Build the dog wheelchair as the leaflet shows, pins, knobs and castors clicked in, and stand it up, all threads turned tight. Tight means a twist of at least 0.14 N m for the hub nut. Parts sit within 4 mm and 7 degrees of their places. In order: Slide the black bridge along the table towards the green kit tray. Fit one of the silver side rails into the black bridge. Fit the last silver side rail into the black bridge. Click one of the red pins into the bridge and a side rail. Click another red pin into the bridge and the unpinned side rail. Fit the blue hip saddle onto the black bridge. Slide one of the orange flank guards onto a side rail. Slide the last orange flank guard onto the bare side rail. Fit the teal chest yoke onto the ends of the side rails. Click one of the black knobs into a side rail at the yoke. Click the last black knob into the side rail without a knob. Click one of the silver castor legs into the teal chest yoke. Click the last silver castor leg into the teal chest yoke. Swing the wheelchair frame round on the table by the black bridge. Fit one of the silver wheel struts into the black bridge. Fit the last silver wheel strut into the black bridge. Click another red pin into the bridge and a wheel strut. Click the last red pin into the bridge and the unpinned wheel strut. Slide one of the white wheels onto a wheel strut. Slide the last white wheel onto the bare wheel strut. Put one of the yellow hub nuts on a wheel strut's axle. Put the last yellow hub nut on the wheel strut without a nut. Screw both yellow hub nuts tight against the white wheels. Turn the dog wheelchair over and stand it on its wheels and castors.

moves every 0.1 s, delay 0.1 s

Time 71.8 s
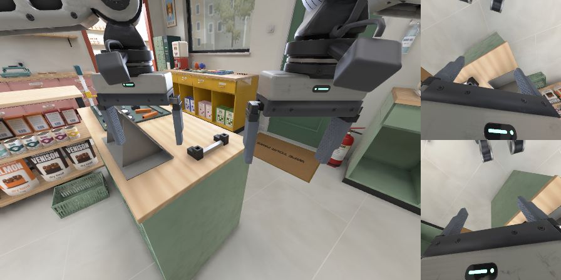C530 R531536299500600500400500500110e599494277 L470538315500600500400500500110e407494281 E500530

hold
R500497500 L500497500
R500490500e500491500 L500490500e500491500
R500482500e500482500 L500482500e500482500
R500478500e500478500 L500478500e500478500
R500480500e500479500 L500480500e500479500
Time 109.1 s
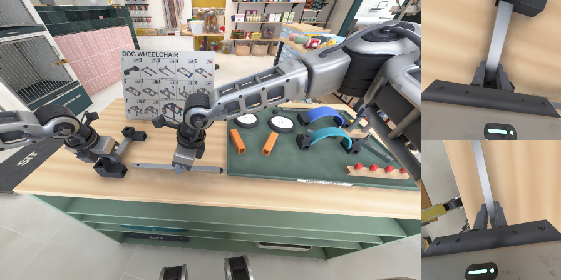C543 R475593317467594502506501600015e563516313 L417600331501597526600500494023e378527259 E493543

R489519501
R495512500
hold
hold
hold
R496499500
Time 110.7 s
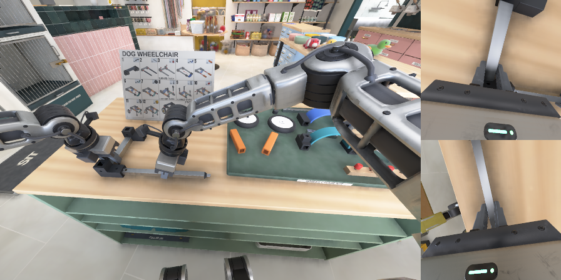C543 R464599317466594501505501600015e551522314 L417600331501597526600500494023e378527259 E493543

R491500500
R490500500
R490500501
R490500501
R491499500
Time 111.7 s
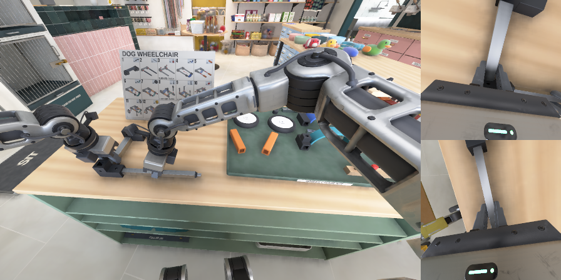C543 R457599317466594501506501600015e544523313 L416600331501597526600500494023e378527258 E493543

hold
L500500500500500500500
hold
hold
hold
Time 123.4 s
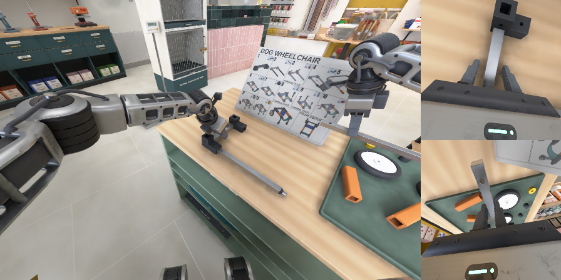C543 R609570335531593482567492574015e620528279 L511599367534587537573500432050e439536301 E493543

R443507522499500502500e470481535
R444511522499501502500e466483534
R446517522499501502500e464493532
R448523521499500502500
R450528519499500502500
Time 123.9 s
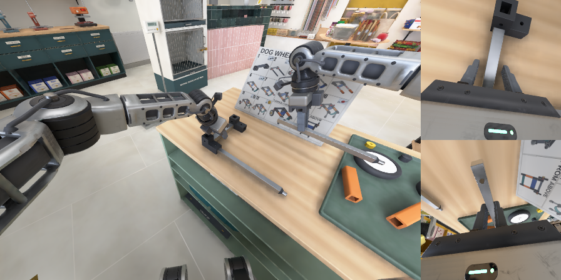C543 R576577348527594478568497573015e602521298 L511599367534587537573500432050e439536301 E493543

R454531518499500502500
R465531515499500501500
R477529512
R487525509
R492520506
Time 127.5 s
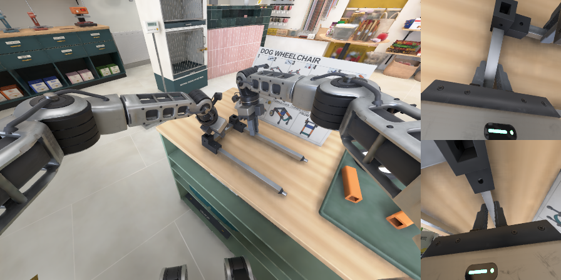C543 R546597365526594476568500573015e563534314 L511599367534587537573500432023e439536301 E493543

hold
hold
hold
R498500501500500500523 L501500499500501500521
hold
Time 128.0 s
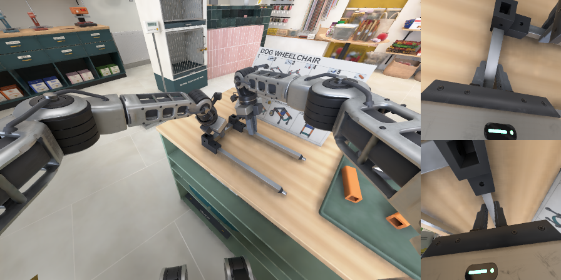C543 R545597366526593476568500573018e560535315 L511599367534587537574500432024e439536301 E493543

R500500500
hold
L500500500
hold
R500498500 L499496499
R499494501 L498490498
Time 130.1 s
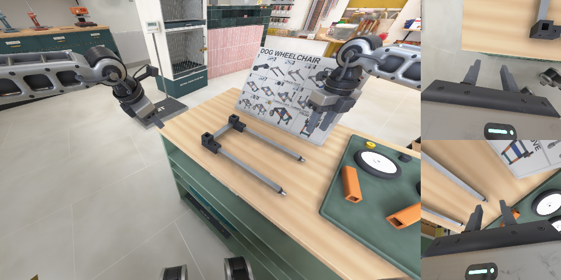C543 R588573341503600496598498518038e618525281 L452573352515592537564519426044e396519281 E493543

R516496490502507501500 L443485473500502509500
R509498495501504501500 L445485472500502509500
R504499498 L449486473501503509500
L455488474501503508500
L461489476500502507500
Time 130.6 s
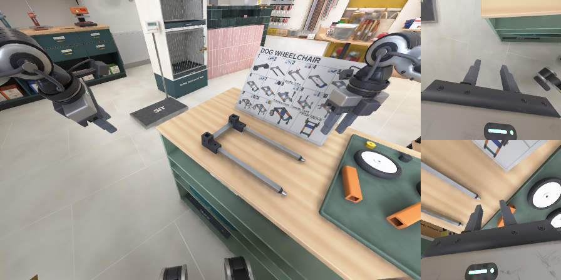C543 R594572337501600499600499509038e623526272 L423564337502592539557531423044e380517260 E493543

L469490479500501506500
L479493485500501504500
L488496491500501503500
L495498497
hold
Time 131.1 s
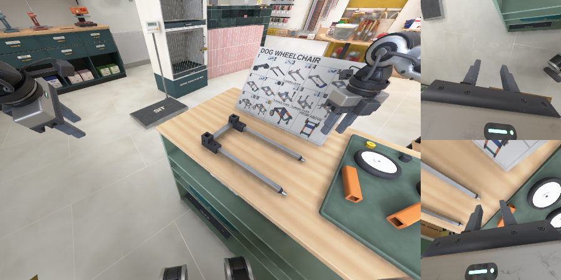C543 R594572337501600499600499509038e623526272 L411561328496592539552536422044e375519247 E493543

hold
hold
B500500498
B500500491
B500500481
B500500470
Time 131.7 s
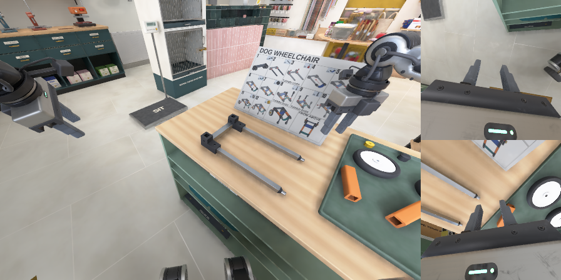C543 R594572337501600499600499509038e623526272 L411561329495592539552535422044e375519248 E493543

R501500499 B500500459
B500500450
L501500501 B500500442
R501500500 B500500435
B500500428
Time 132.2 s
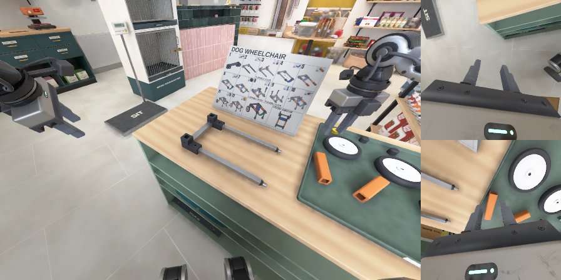C543 R594571337501600499600499509038e623526272 L411561329495592539552535422044e375519247 E493543

B500500424
B500500421
B500500420
L501500500 B500500420
B500500421
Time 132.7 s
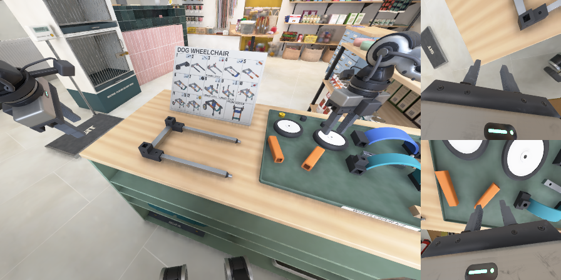C543 R595572337501600499600499509038e623526272 L411561329495592539552535422044e375519247 E493543

B500500424
B500500429
B500500435
B500500442
L499500499 B500500450
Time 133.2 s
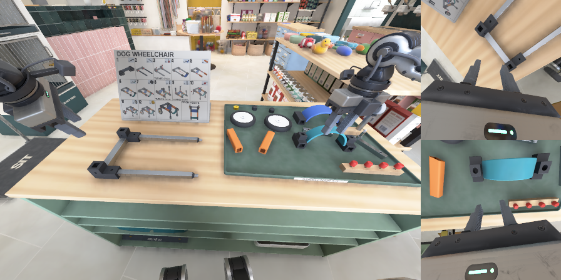C543 R595572337501600499600499509038e624526269 L411561329495592539552535422044e376519250 E493543

B500500459
R499500500 B500500469
B500500480
R499500501 L499500500 B500500491
R499500501
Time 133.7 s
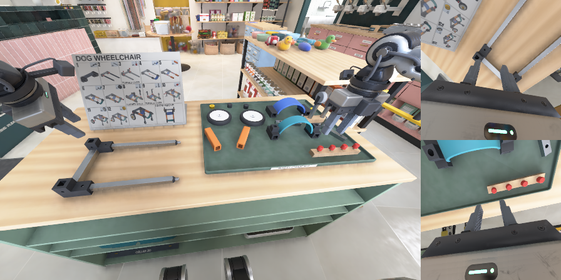C543 R594572337501600499600499509038e623526271 L411561329495592539552535422044e375519248 E493543

L499500499
hold
R500500500
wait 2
R501505501
R502512503
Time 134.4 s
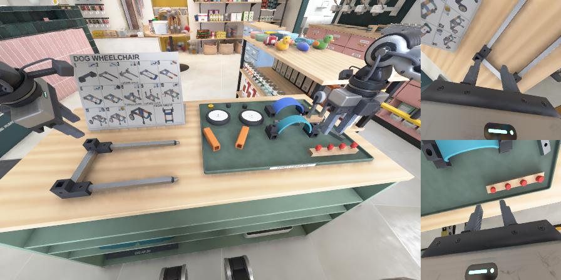C543 R594572337501600499600499509038e623526272 L411561328495592539552535422044e375519247 E493543

R504522505
R506530506
R505531505
R503529503501500501500
R501526501
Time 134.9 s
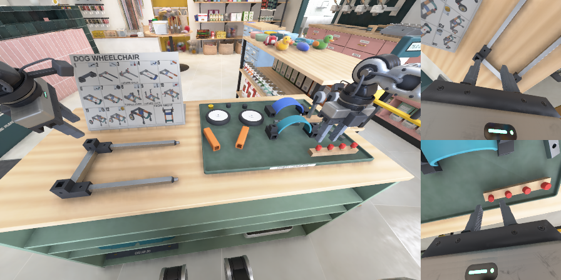C543 R596584339501600499600499509038e623528273 L411561328495592539552535422044e375519247 E493543

R501522500
R500513500
hold
hold
R500500500
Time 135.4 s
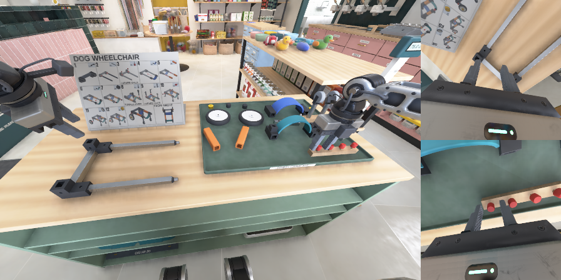C543 R596593340500600500600500509038e623530273 L411561328495592539552535422044e375519247 E493543

R500500500500500500462
hold
hold
hold
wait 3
R500496500
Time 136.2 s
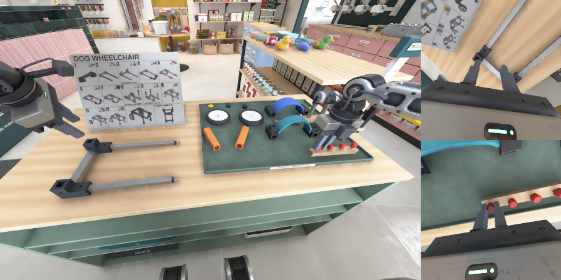C543 R596593340500600500600500509014e623530273 L411561328495592539552535422044e375519247 E493543

R500491500
R500485500
R499480501500499500500
R491475505500496500500
R481475511499491500500
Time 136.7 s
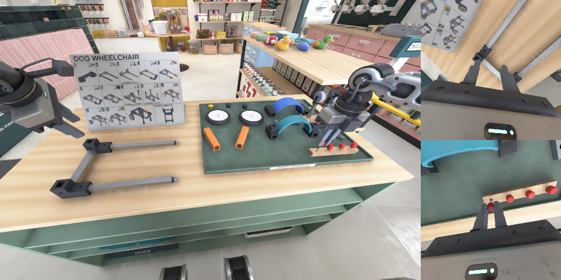C543 R596585340500600500599500511014e623529273 L411561328495592539552535422044e375519247 E493543

R465482520500485500500
R452491527500479500500e475492538
R445496531500475500500e467490543
R443496532500474500500e462492542
R442496532501475500500
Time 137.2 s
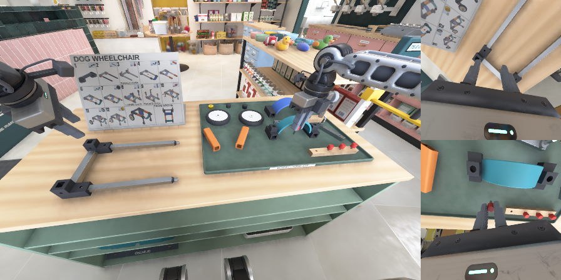C543 R573578353500600499590500544014e612525289 L411561328495592539552535422044e375519247 E493543

R442496532501475500500
R443497532501475500500
R444496531501475501500
R451496527501478501500
R460497522501482500500
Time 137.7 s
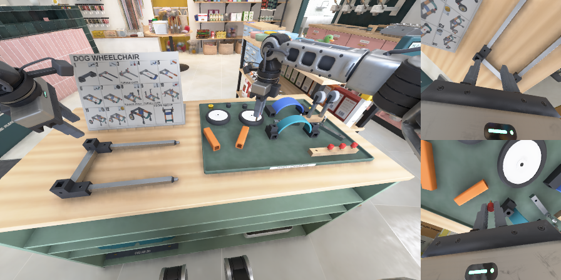C543 R543576369500600499560501580014e586524308 L411561328495592539552535422044e375519247 E493543

R473499516501488500500
R484499510500493500500
R494500505500497500500
R498500502
hold
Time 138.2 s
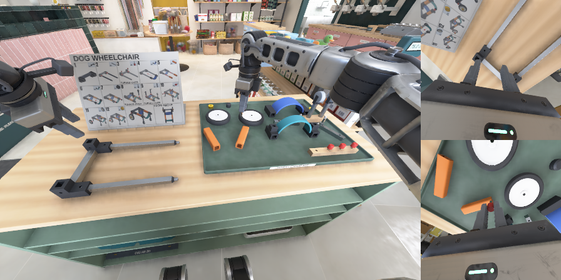C543 R532575375500600500546500589014e569524313 L411561328495592539552535422044e375519247 E493543

hold
B500500501
B500500506
B500500515
B500500526
R499500500 L499500499 B500500536
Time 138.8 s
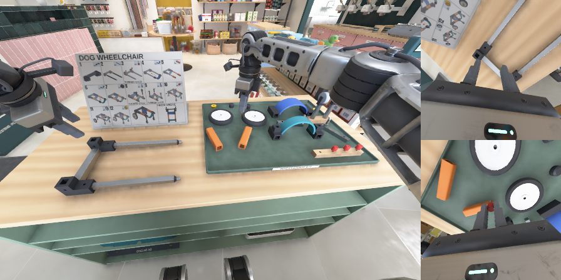C543 R532575375500600500547500588014e569524313 L411560328495592539552535422044e375519248 E493543

B500500546
R499500500500499500500 B500500555
R499500500 B500500562
L499500500 B500500568
R499500500 B500500574
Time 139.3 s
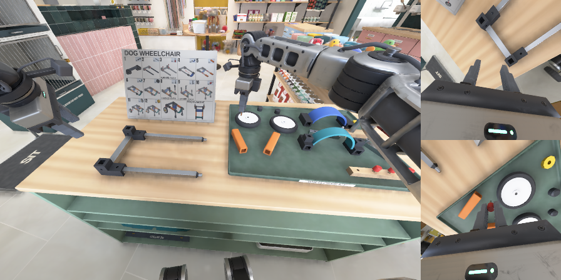C543 R532575376500600500546500589014e568524313 L411560328495592539552535422044e375519246 E493543

B500500578
B500500580
L500500499 B500500581
B500500580
B500500577
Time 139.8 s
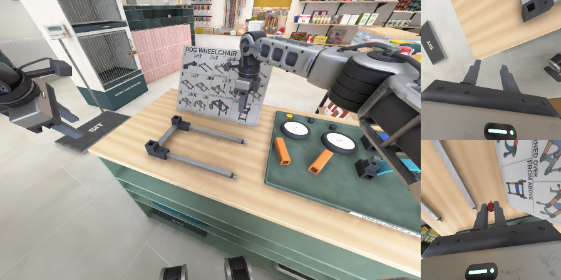C543 R532575376500600499546500589014e571524311 L410561328495592539552535422044e375519250 E493543

B500500573
B500500568
B500500562
L501500501 B500500554
B500500545
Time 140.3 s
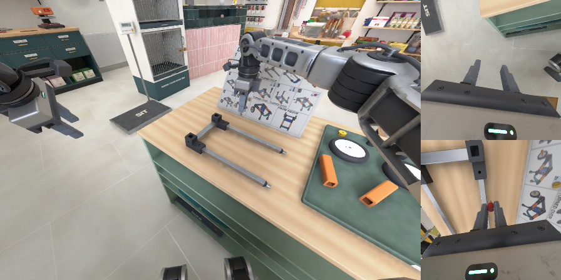C543 R532575376500600500546500589014e570524312 L410560328495592539552535422044e375519249 E493543

R501500500 B500500536
B500500526
R501500500 B500500515
R502500500 L501500501
hold
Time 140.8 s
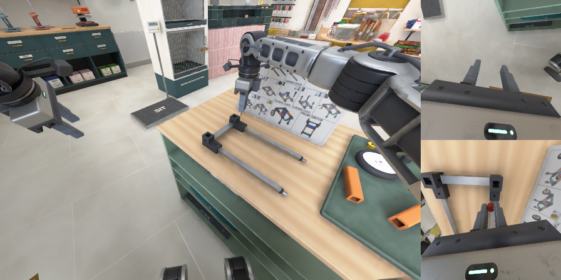C543 R532575375500600500546500589014e568524313 L411561328495592539552535422044e375519247 E493543

hold
hold
R503500501
R506502502501501501500
R507509503
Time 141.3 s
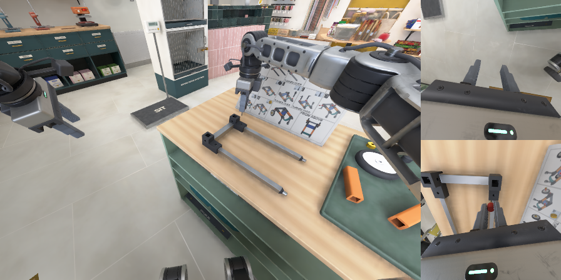C543 R533575376500600500546500589014e569524313 L411561328495592539552535422044e375519247 E493543

R505516503501501501500
R502520502501500501500
R501519500
R500512500
R500504500
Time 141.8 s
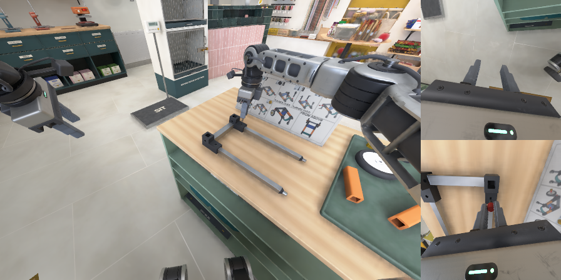C543 R535584377498600502547500588014e571528313 L411560328495592539552535422044e375519247 E493543

hold
hold
R500504500499500499500
R500509501498500498500
R499511501
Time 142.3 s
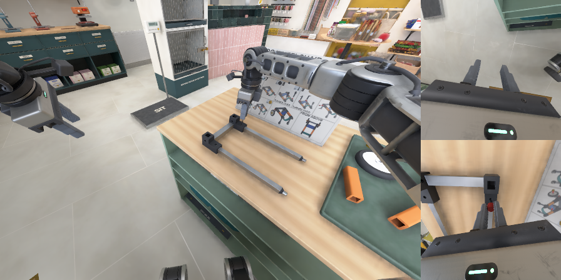C543 R535585377499600501547500588014e571528313 L411560328495592539552535422044e375519247 E493543

R500509500
R500506500
R500505500
R500504500
R500502500
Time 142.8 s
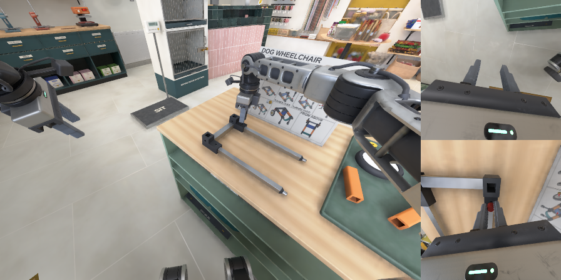C543 R535589377500600500547500588014e569531314 L411560328495592539552535422044e375519247 E493543

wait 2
R500505500
R500509500
R500513500
R500514500
R500515500
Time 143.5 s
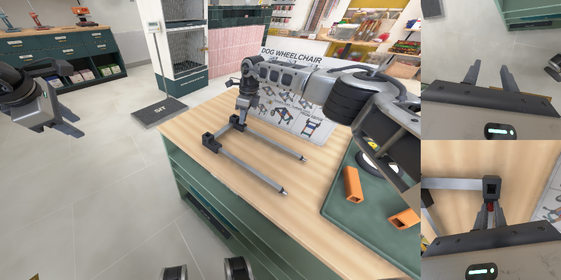C543 R535591377500600500547500588014e569532314 L411561328495592539552535422044e375519247 E493543

R500517500
R500512500
hold
R500508500
R500504500
R500500500
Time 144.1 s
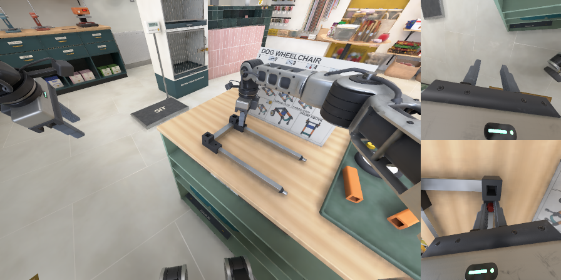C543 R535593377500600500547500588014e569533314 L411561328495592539552536422044e375519247 E493543

R500497500
R500496500
hold
hold
hold
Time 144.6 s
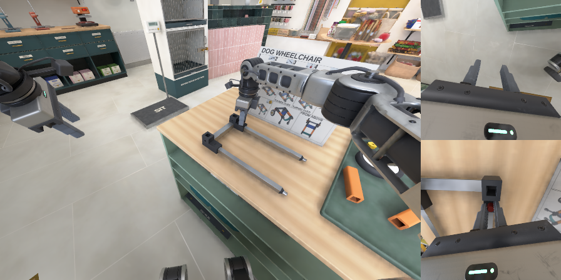C543 R535593377500600500547500588014e569532314 L411560328495592539552535422044e375519247 E493543

R500500500
R500501500
hold
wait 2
R500500500500500500515
hold
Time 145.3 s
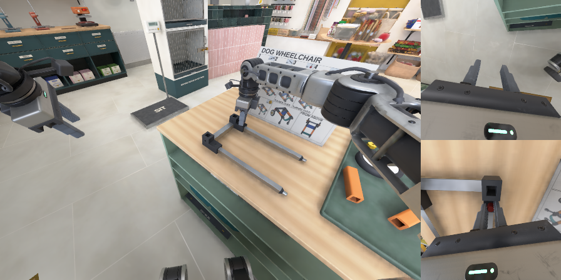C543 R535593377500600500547500588014e569532314 L411560328495592539552535422044e375519247 E493543

hold
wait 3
R500498500
R500494500
R500487500
R500480500
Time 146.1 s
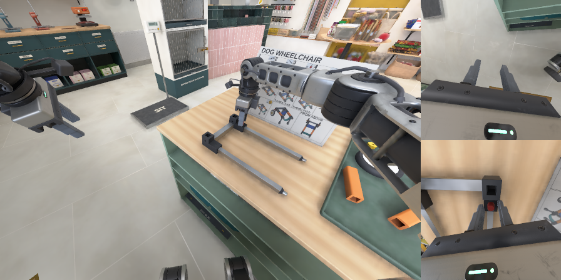C543 R535592377500600500547500588029e569532314 L411561328495592539552535422044e375519247 E493543

R505474497500498501500
R513471492500494501500
R526475486500489503500
R539485478499482505500
R550492473499478505500
